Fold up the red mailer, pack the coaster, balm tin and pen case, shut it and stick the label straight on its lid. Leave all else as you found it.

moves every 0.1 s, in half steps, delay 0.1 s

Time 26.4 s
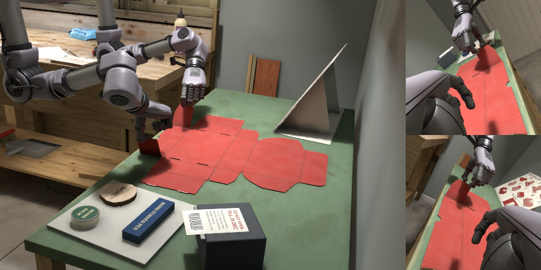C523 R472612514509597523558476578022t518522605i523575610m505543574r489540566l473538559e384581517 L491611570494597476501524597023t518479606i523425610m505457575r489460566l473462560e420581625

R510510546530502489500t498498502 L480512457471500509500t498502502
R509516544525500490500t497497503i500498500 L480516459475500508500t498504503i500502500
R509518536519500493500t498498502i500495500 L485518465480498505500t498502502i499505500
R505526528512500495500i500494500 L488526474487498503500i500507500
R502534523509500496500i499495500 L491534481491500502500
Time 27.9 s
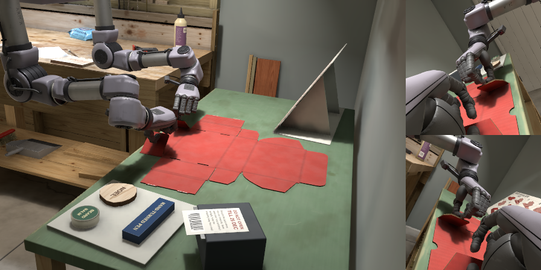C523 R475617526516590541557458571012t516528607i523565609m505543574r489540565l473538559e382581520 L486617559489590458498542591010t516471607i522436608m505457573r489460566l473463559e417582624

R485472446480500507500t500493500i501507500 L521472553520500495500t500506501i501494501
R484462442477500508500t500491501i501508500 L522462558522500494500t500509501i501491500
R483456446477500508500 L519456553523500492500t500508501i501492500
R489470464484500506500t500497500 L512470532516500494500t500505500
Ri500501500
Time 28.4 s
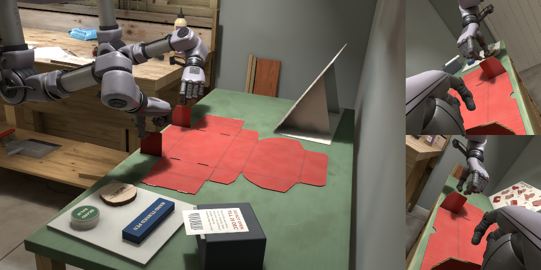C523 R470608511510597523559476577026t515518609i523575610m505543574r489540566l473538559e382581513 L491607574495597475500525597025t515481609i523426609m505457574r489460566l473462560e421581629

hold
L500502500
hold
L500500500
R520506489497500495500 L521506497501500496500
R551518470492500490500 L558518493501500488500
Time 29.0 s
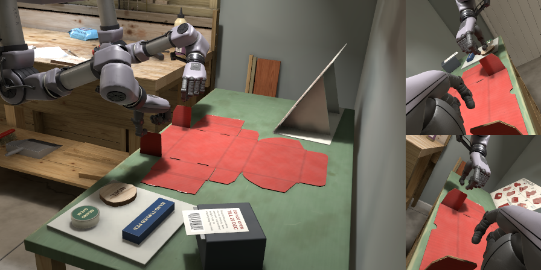C523 R470608511510597521559477577027t515518608i523575610m505544574r489540566l473538559e383581513 L492607575495597477500523597027t515483609i524424609m505457574r489460566l473462560e422581629

R576526456487502486500 L588524488501500480500
R583528454486502484500 L594526490502498478500
R581528453484502483500 L594528490502498478500
R579528453484502483500 L592528489502498478500
R583528452484502483500 L596528488504498478500
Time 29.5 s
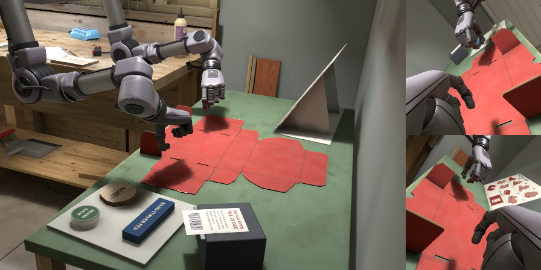C523 R490615499522597510557479579027t515518608i523575610m505543574r489540566l473538559e399577508 L515614572512597478503522598027t516483609i524424609m505457574r489460566l473462560e437578624

R583528454486502484500 L594528488504498478500
R583530454484502483500 L594528488502498476500
R578530455484504483500 L590530489502496476500
R566530462487502486500 L579532492501498480500
R547532473490502489500 L553532494502498486500
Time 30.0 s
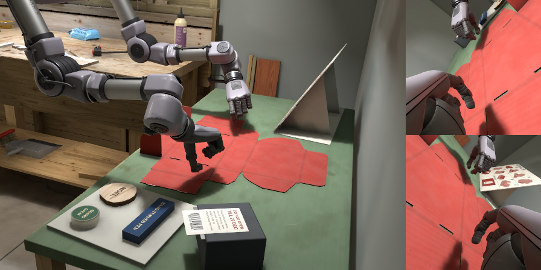C523 R512622485536593497555481581027t515518608i523575610m505543574r489540566l473538559e416568502 L541622569530593480505519598027t516483609i524424609m505457574r489460566l473462560e454570618

R526532486493502494500 L528530497502498492500
R509528498 L509528496
R505518505 L502518492
R503508511 L495508488
R505502514498500499500 L493500486501500498500
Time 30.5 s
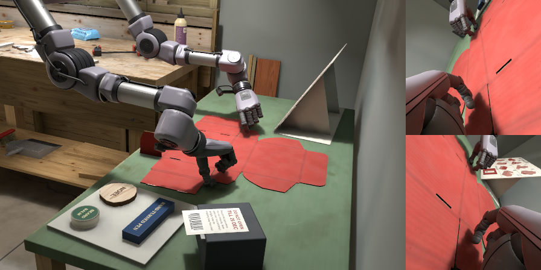C523 R518629483539592494555482581027t515518608i523575610m505543574r489540566l473538559e420565501 L546628568535592481506518598027t515483609i524424609m505457574r489460566l473462560e458568616

R504500516496500501500 L493498486505500497500
R504492516493500502500 L495492486509500498500
R506484518489500503500 L494484484511500497500
R506474518 L494474482t501497498
R505466520502500501500t502504498 L493466480498500501500
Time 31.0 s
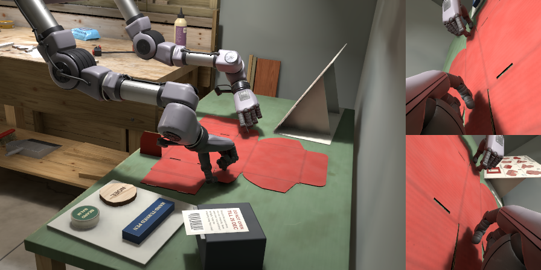C523 R519627485538592488555488582030t514514610i523575610m505543574r489540566l473538559e420566505 L545627565537592487506512599030t514486610i524424609m505457574r489460566l473462560e455569612

R508460525511500497500t503505497 L492460475489500503500t502495497
R510458532520500495500t503506497 L489458470481500507500t503493497
R510462540527500493500t504507497 L485462463475500510500
R512468547532500490500t504508497 L483468454470500511500t504492497
R513480553534500490500t505507498 L478480451466500512500t505493498
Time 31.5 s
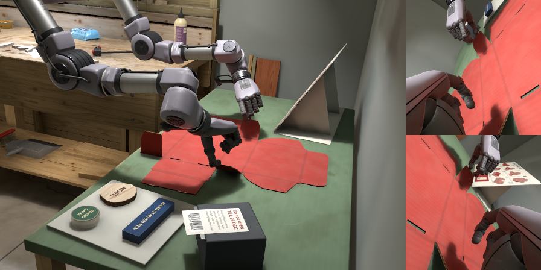C523 R521614491541591498555477580029t513515608i523575610m505543574r489540566l473538559e418567506 L544614559534591476505523597029t513484608i524424609m505457574r489460566l473462560e454569613

R514494556536500489500t505505499 L477492448463500513500
R514490547534500488500t500499501 L483490454466500512500t500501501
R516494541530500489500t498497502 L487494455470500511500t498503502
R512508540525500492500t498502502i500497500 L486508461475500508500t498498502i500503500
R507522537518500494500t499505501i500495500 L484522467482500506500t499495501i499505500
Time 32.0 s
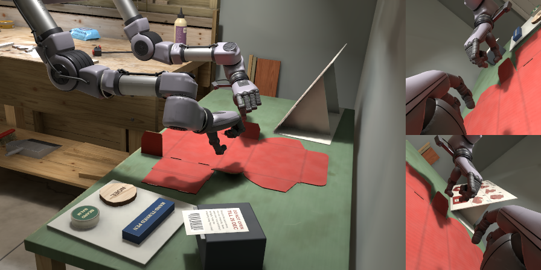C523 R525612505549584523551450570025t516519608i523575610m505544574r489540566l473538559e419567506 L539611546525584451502550587025t516481608i524425609m505457574r489460566l473462560e454569612

R504530530512500495500i499492500 L486532474489500503500i499508500
R504538522507500496500i500495500 L491538479491500502500i500505500
R504542516505500497500i500495500 L493542486i500505500
R503544511504500499500i500496500 L496544491498500501500i500505500
R501534504t500502500 L497534495t500499500
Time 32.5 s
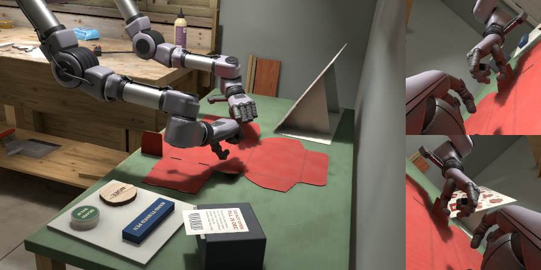C523 R527621512552580531550442565015t516525609i523566610m505544574r489540566l473538559e424563505 L536621539523580444500557582015t516475608i523434610m505457574r489460566l473462560e457567610

R500516500t500503500i500498500 Lt500497500i500502500
R499494498498500501500t499499500i500504500 L501492502t500501500i500495500
R497470497495500503500t499497500 L501468504504502499500
R497454487491500502500 L507454514509500496500
R493456471487500503500t500499500 L511456528514500495500i500499500
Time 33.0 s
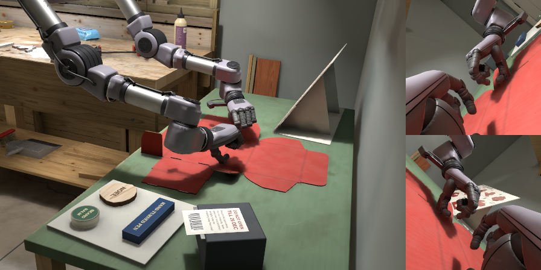C523 R527620511551581529550444566016t515525609i523568610m505544574r489540566l473538559e421565507 L536619540523581445501556583016t515475608i523432610m505457574r489460566l473462560e455568610

R487466457484500506500t500497500i500503500 L514466541516500496500t500503500i500497500
R485470448481500507500t500494501i500506500 L520472549518500494500t500507500i501494500
R484466444478500506500t500493501i501507500 L521468553523500492500i501494500
R483456442475500508500t500496500 L522456558525500492500
R486462453480500507500i500502500 L517460546520500493500
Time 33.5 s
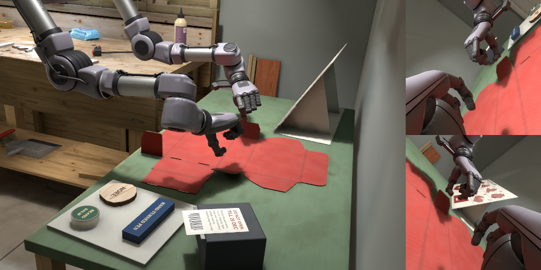C523 R522610498547587514553459575026t515518609i523575610m505544574r489540566l473538559e417568505 L541610553528587460504540591026t515482608i523425610m505457574r489460566l473462560e454570615

R496480478 L508480523
R499496496 L501496504
R500500500
hold
hold
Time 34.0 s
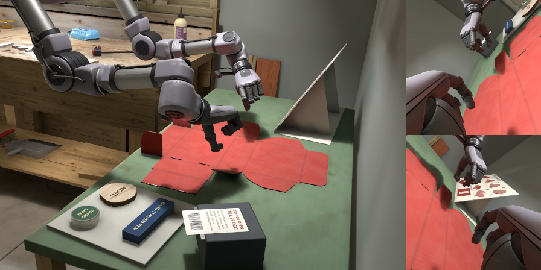C523 R521606493545589509554466577027t515517609i524576610m505544574r489540566l473538559e417568504 L543606558530589466504534594027t515482608i523425610m505457574r489460566l473462560e454570616

R468516481499498512500 L487516534508500508500
R436532462498498522500 L472532567514502516500
R421540454497498526500 L465542584518502519500
R423542455497498526500 L465540584518502519500
R426538453497498526500 L468538582520502520500
